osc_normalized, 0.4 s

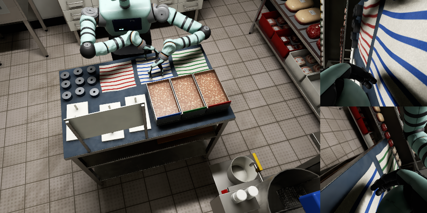R 324 138 873, 30 7 -95, -13 99 3, 57, tips 13 4 105, 18 74 105, 3 74 105. L 475 157 870, 55 3 -84, -14 99 -6, 58, tips 12 -4 105, 18 -74 105, 3 -75 105. Base. Camera 1399 67 2075, -50 6 -87, 12 99 0

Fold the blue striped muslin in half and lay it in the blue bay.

[-0.001, 0.005, -0.007, 0.000, 0.000, 0.000, -0.58, 0.000, -0.015, 0.000, 0.000, 0.023, 0.000, 0.000, 0.016, 0.000, 0.000, 0.000, 0.000, 0.000, 0.000, 0.000, -0.57, 0.000, 0.015, 0.000, 0.000, -0.016, 0.000, 0.000, -0.016, 0.000, 0.000, 0.000, 0.000]
